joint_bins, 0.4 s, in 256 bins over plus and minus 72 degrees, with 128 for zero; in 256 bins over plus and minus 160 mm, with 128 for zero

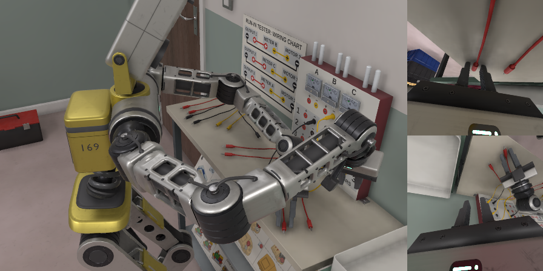R joints 107 62 -91 86 110 -79 -27, 522 -300 234, 29 37 -88, -79 61 0, 23. L joints 82 -4 -102 64 116 -51 -51, 427 -188 16, -17 -55 -82, 96 -29 0, 23. Torso joints 344. Base. Camera 111 -972 798, 10 85 -52, 99 -13 -1

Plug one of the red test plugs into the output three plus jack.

128 128 128 128 128 128 128 54 129 128 129 129 128 128 128 0 128 128 128 128
